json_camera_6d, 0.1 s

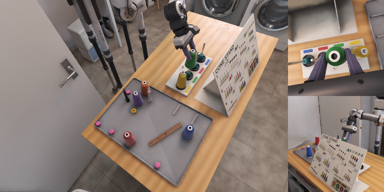R 231 -202 813, 50 65 57, -57 74 -36, 40. Base. Camera 820, -11 -50 -86
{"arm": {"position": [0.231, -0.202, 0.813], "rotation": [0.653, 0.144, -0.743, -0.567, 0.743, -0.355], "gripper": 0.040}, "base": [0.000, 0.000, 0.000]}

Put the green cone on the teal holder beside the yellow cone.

{"arm": {"position": [0.235, -0.183, 0.846], "rotation": [0.654, 0.143, -0.742, -0.567, 0.743, -0.356], "gripper": 0.001}, "base": [0.000, 0.000, 0.000]}
